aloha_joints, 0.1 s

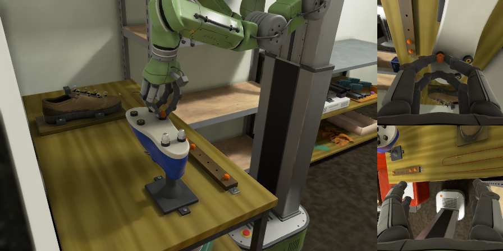R joints 15 -31 25 140 143 152 -149, 344 -163 268, 37 32 -87, 0 -94 -34, 126, tips 18 -74 147, 18 74 147, -18 74 147, -18 -74 147. L joints 4 12 41 55 140 135 -42, 582 187 193, 4 -18 -98, 99 17 1, 11, tips 19 13 146, 18 -13 146, -18 -6 143, -18 4 143. Torso joints 830. Base. Camera 872 878 538, -43 -77 -47, -88 47 2
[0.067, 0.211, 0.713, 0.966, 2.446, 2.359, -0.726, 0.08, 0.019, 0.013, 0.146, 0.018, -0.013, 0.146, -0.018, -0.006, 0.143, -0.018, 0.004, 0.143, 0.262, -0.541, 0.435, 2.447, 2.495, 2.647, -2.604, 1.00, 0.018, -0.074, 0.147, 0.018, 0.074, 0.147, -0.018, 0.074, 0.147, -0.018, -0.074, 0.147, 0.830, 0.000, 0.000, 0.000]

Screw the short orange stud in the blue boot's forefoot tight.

[0.058, 0.234, 0.792, 0.811, 2.392, 2.412, -1.241, 0.00, 0.018, -0.009, 0.134, 0.018, 0.018, 0.128, -0.018, 0.016, 0.130, -0.018, -0.019, 0.129, 0.264, -0.541, 0.436, 2.447, 2.495, 2.648, -2.605, 1.00, 0.018, -0.074, 0.147, 0.018, 0.074, 0.147, -0.018, 0.074, 0.147, -0.018, -0.074, 0.147, 0.830, 0.000, 0.000, 0.000]
